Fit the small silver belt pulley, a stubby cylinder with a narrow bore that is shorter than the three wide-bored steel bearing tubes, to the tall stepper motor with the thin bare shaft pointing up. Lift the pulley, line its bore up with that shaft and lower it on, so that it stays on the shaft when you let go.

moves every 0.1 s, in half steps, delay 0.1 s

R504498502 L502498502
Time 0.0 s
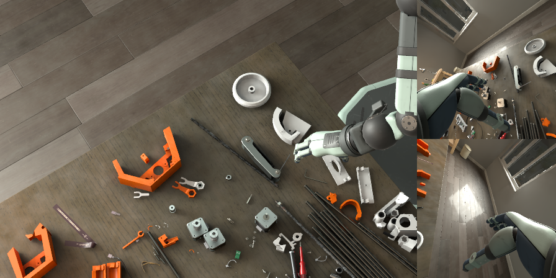C564 R517817520501600500403501523081t513490603i518589604m503590605r489590602e598766551 L554842413500600500598500478081t513510603i518411604m503411605r489410602e593751448

R504502502 L502502502
R504514502e498518498 L504514500e498516500
R504530500e498534496 L504528500e500532500
R502542500e498546498 L502542502e498544498
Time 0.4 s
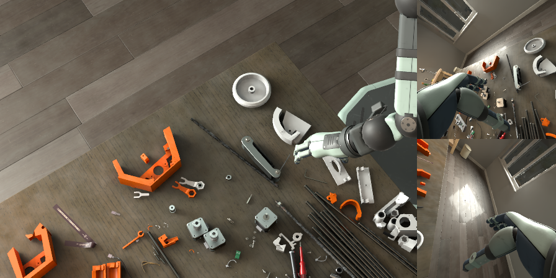C564 R517820520501600500403501522081t513490603i518589604m503590605r489590602e598769551 L554846413501600500598499478081t513510603i518411604m503411605r489410602e593754448

R502550502e496546502 L502550502e492548495
R504550502e496546502 L504550502e492546495
R504544502e498544500 L504542502e496544498
R504538502e498544498 L502538500e500542500
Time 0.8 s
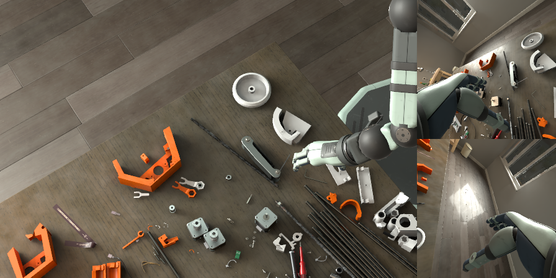C564 R517830520501600500403501522081t513490603i518589604m503590605r489590602e597776552 L554855413501600500598499478081t513510603i518411604m503411605r489410602e592762447

R504536502e498544496 L502536500e500542500
R504540502e498544496 L502538502e498542500
R502540502e498544498 L502538502e498542500
R502540502e498544498 L504540502e498542500
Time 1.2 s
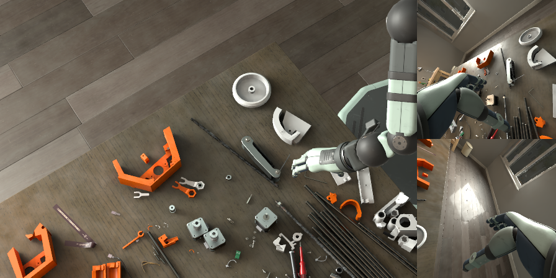C564 R517839520501600500403501522081t513490603i518589604m503590605r489590602e597788552 L554865413501600500598500478081t513510603i518411604m503411605r489410602e593773447

R504540500e498544498 L504538500e498542500
R504532500e501542494 L502532500e502540502
R504520502e503536492 L502520500e505532507
hold
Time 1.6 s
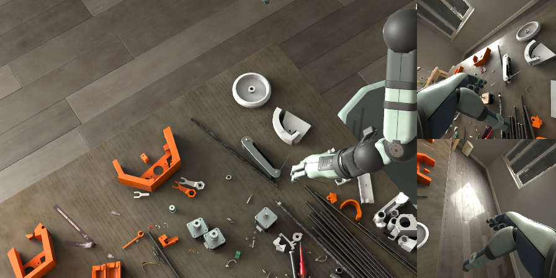C564 R517846520501600500403501523081t513490603i518589604m503590605r489590602e597794552 L554872413501600500598500478081t513510603i518411604m503411605r489410602e593779447

hold
hold
hold
L502500502
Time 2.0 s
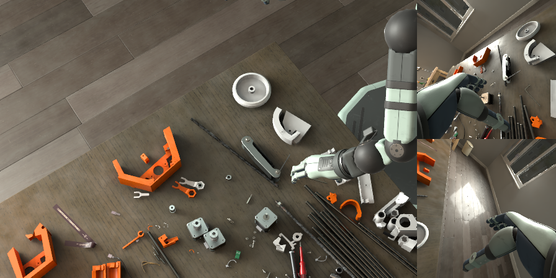C564 R517847520501600500403501523081t513490603i518589604m503590605r489590602e598796551 L554872413501600500598500478081t513510603i518411604m503411605r489410602e594781448

L496500502t500498501i500502501m500503500r500503500
L480500500500496502500t500494501i500506501m500506500r500506500
L462500496500492504500t500491501i500509501m500509500r500509500
L444500495500488504500t500489500i500510500m500511500r500510500
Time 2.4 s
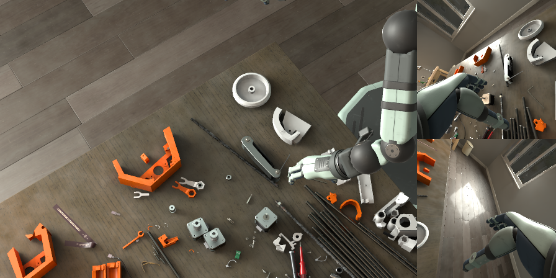C564 R517847520501600500403501523081t513490603i518589604m503590605r489590602e598796551 L551872412500600500598500480079t513507604i518415605m503415605r490414602e593782448

L430500493500486504500t500489500i500510500m500511500r500511500
L416500494497484506500t500489500i500511500m500511500r500511500
L408502493497482508500t500496500i500502500m500501500r500507500
L404502491499480508500t500486500i500507500m500504500r500506500
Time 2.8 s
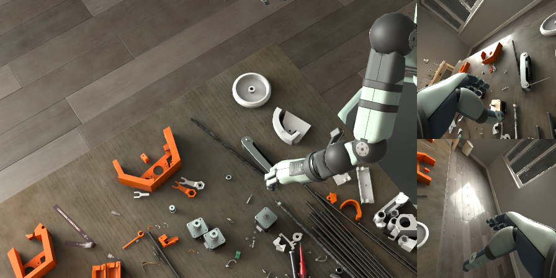C564 R517847520501600500403501522081t513490603i518589604m503590605r489590602e598796551 L534873410497600499599503490053t513494604i518428605m503428605r490427602e587785449

L404502491499480508500t500498500i500501500m500502500r500501500
L404500491499480508500t500498500i500504500m500505500r500502500
L406500493499480508500t500495500i500504500m500502500
L406500491499482508500t501483497i500510499m500505499
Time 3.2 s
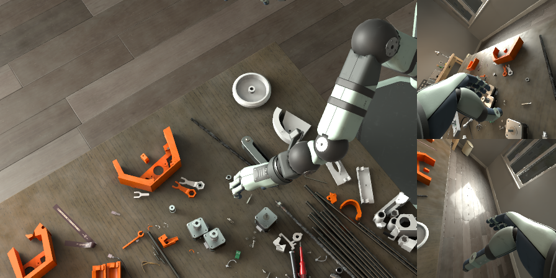C564 R517847520501600500403501522081t513490603i518589604m503590605r489590602e598796551 L513874408492600499600508505045t513489605i518431605m503430605r490431602e579791450

L406500491497482508500t500501500i500501500m500502500r500501500
L406502491497480508500m500501500
L404502493499480508500i500495500
L406504493499482506500
